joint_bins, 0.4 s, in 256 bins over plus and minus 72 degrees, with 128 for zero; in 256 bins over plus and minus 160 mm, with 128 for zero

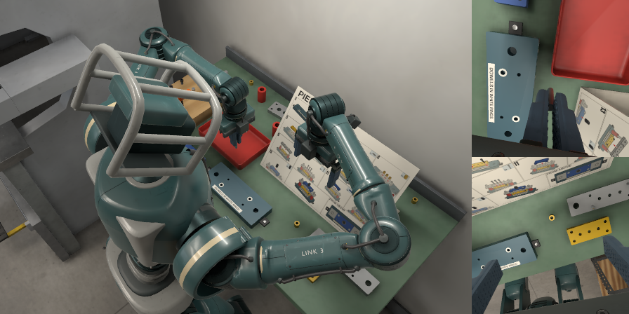R joints 114 39 -91 109 -68 97 -109, 395 -133 289, 0 0 -100, 0 -100 0, 110. L joints 94 45 -91 126 -87 90 -8, 350 143 157, 0 1 -100, 100 1 0, 7. Torso joints 427. Base. Camera -116 -526 1160, 34 49 -80, 80 -59 -2

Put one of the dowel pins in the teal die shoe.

128 128 128 128 128 128 128 255 119 98 122 124 116 122 160 0 130 128 128 128
